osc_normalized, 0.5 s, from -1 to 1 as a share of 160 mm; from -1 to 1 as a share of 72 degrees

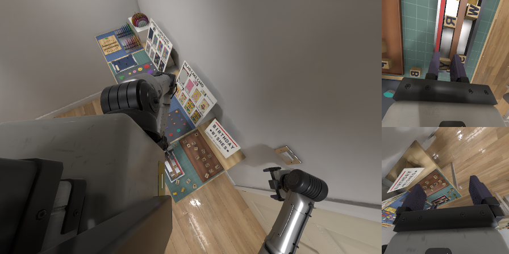R 518 8 1169, 0 0 -100, 0 -100 0, 94. L 26 219 887, 19 -38 -91, -90 -44 0, 25. Base. Head 85 68. Camera 165 57 1775, 3 37 -93, 100 -9 0

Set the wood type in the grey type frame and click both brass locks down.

[0.000, 0.000, 0.000, 0.000, 0.000, 0.000, -1.00, -0.043, 0.086, -0.152, 0.000, 0.000, 0.000, 0.60, 0.000, 0.000, 0.000, 0.000, 0.000]
